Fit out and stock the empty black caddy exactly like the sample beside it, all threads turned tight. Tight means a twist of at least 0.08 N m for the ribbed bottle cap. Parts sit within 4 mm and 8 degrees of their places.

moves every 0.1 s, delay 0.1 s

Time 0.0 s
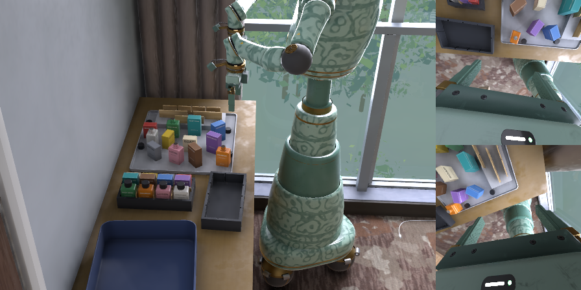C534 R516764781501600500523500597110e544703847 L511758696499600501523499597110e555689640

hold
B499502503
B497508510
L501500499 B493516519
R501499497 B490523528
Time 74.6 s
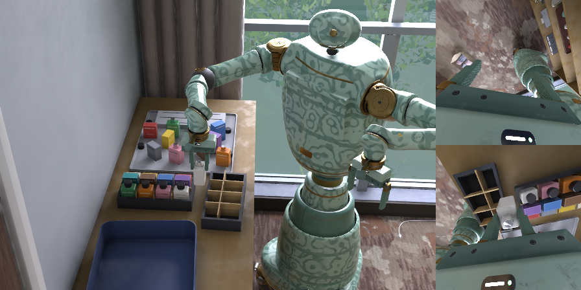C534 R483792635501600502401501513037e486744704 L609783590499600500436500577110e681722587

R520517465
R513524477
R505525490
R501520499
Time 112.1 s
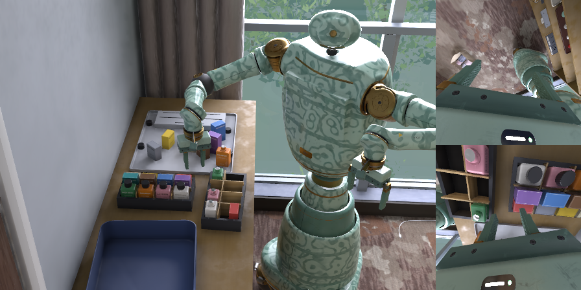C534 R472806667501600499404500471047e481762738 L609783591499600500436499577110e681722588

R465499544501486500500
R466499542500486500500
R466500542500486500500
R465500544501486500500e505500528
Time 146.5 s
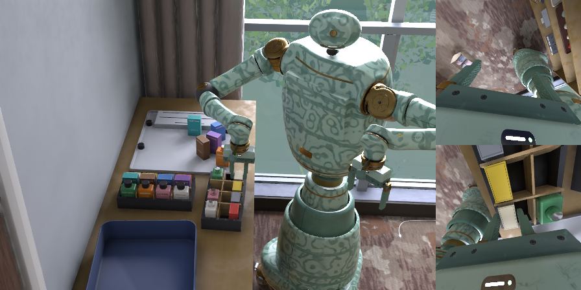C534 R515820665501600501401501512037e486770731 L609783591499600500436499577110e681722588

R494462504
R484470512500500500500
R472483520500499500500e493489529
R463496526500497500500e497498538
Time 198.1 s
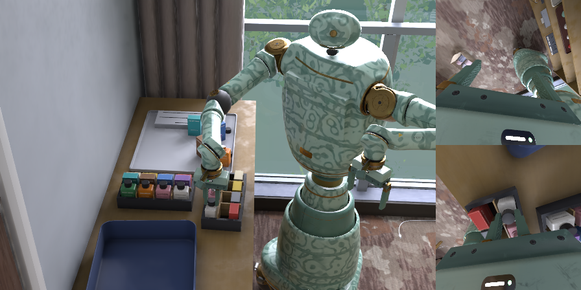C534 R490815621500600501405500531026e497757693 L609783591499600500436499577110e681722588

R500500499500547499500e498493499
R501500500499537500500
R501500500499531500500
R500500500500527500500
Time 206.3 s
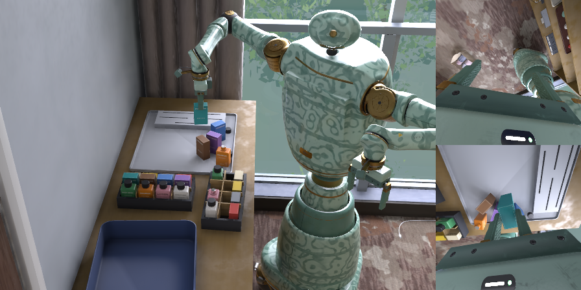C534 R481789737501600501490499599030e508728803 L609783591499600500436500577110e681722588

R511499471499481500500
R511499471499481499500
R512499471500481500500
R512499471500480500500
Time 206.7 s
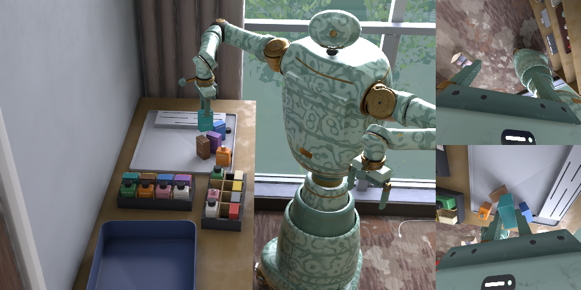C534 R486789722501600501458500591030e496736792 L609783591499600500436500577110e681722588

R512498471500481500500e480512474
R512498470500481500500e480509470
R512499471500481500500
R511499471499481500500
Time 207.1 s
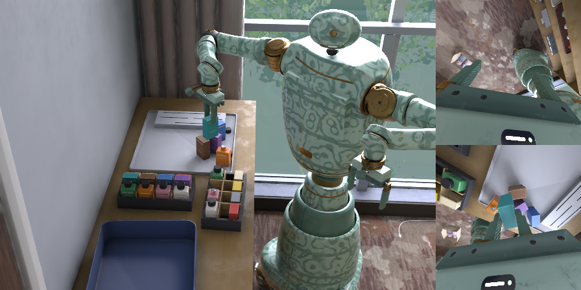C534 R490788711500600501436499577030e489739782 L609783591499600500436500577110e681722588

R511499471499481500500
R512499472500481500500
R512498471500481500500
R512498471500481500500
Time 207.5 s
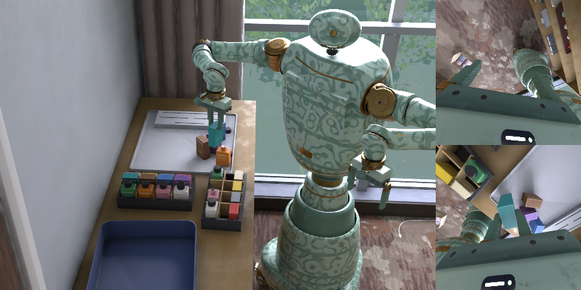C534 R495788698500600501416500555030e482743768 L609783591499600500436500577110e681722588

R512499471500481500500
R512499471500481500500
R513498467499481499500
R514499464499484500500e499510457
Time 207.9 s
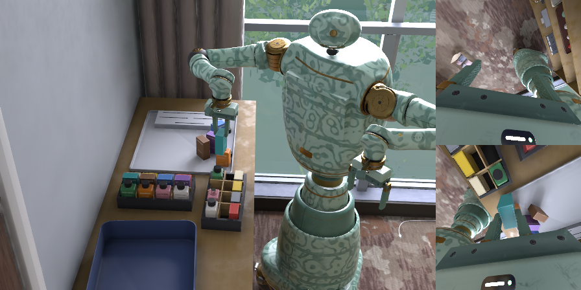C534 R501788683500600501403500524030e478746747 L609783591499600500436500577110e681722588

R515508463500490500500
R515517464
R509522477
R503523492
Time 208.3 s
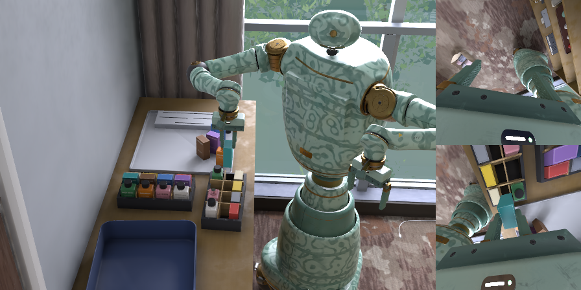C534 R507792667501600502401500512030e479753731 L609783590499600500436500577110e681722588

R501516500
hold
hold
hold
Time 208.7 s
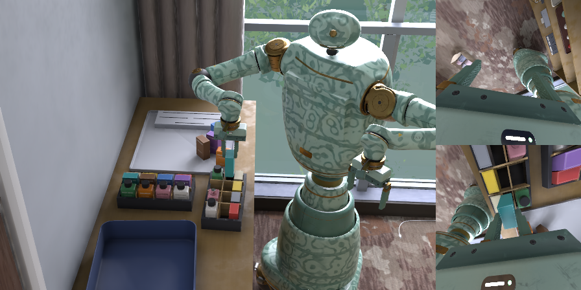C534 R507798667501600501401500512030e480756732 L609783591499600500436500577110e681722588

R500504501
R499508501
R500510500
R501509500
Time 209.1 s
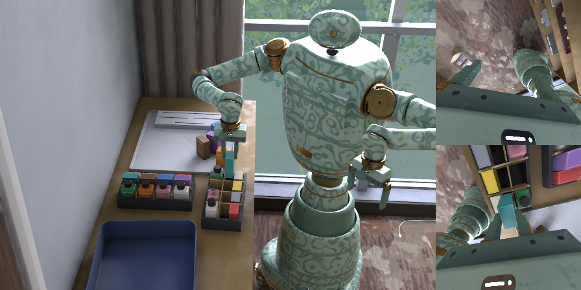C534 R507800667501600501401500512030e481758732 L609783591499600500436499577110e681722588

R502505500
hold
hold
hold
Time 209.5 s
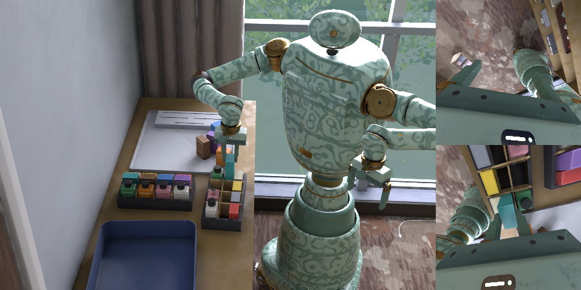C534 R507802667501600501401500512030e481759732 L609783591499600500436499577110e681722588

R499505500e503508501
R499511499
R499517500
R499521501
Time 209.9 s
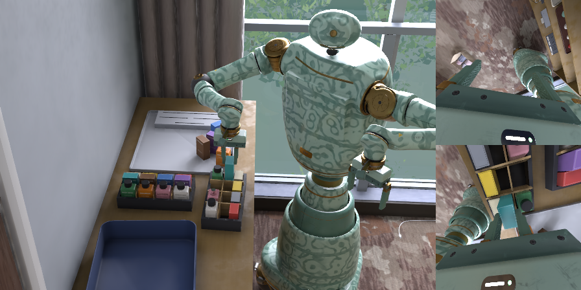C534 R507806666501600501401500512030e482762733 L609783591499600500436499577110e681722588

R500521501
R500518500
R500512500
R500507500
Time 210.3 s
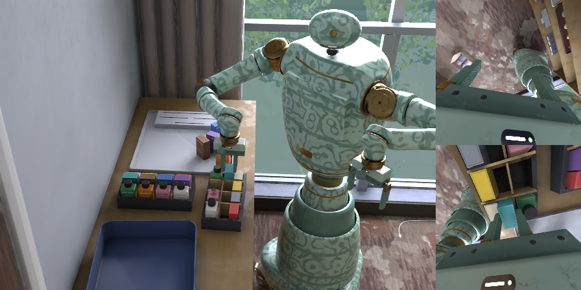C534 R507815667501600501401501512030e485769734 L609783591499600500436499577110e681722588

R500503500
hold
hold
R500500500
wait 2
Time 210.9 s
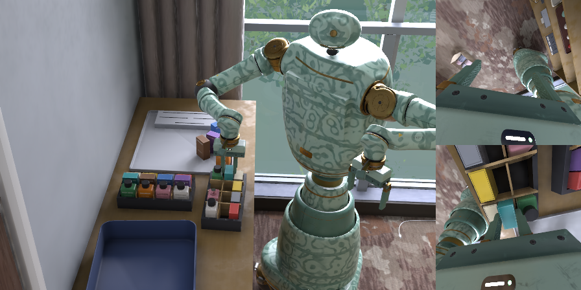C534 R507815666501600501401501512030e485769734 L609783591499600500436499577110e681722588

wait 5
R500500500500500500504
hold
hold
hold
R501498501
R501493501
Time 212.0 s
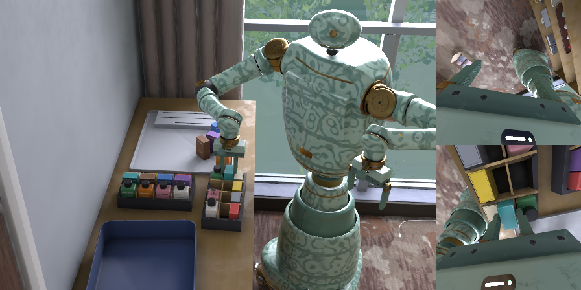C534 R506815666501600501401501512034e485769734 L609783591499600500436499577110e681722588

R500486500
R500478500
R500473501
R500476501
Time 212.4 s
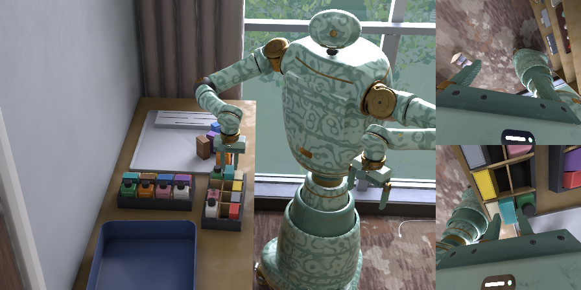C534 R507810666501600501401501512034e483765734 L609783591499600500436499577110e681722588

R501483500
R500491500
hold
hold
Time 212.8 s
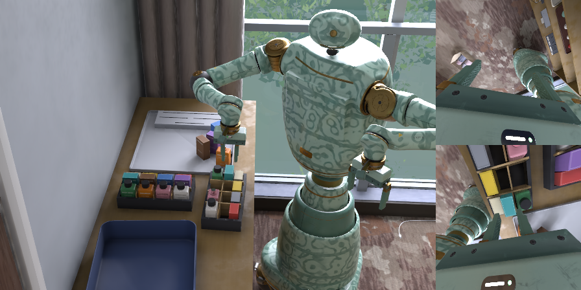C534 R507802667501600501401501512034e481759733 L609783591499600500436499577110e681722588

hold
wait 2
B499506500
B498515500
B496524500
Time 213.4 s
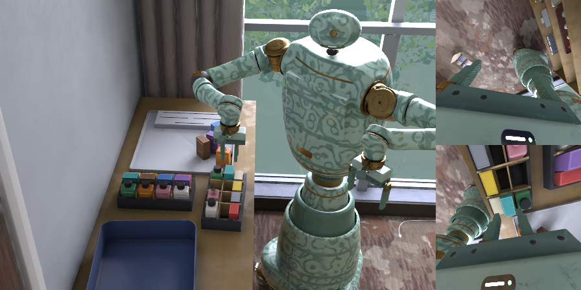C534 R507802666501600501401501512034e483759731 L610783590499600500436500577110e684722586

B495532501
B494539501
B494543501
B493545500
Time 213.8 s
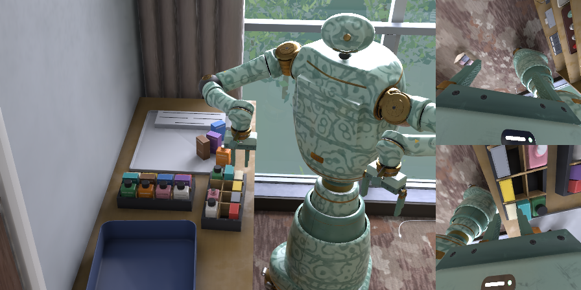C534 R517802657501600501401501512034e492759723 L620783581499600500436500577110e692722578

B493544500
B494540501
B494536501
B495529500
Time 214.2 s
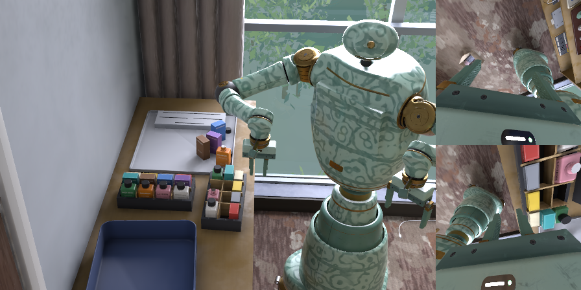C534 R534802642501600501401500512034e509759707 L636783567499600500435499576110e710722563

B497521500
B499511500
hold
hold
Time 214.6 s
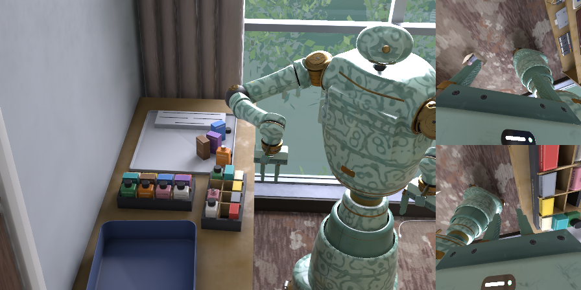C534 R540802637500600501401500512034e514759703 L642783561499600500435499576110e715722559

hold
hold
hold
hold
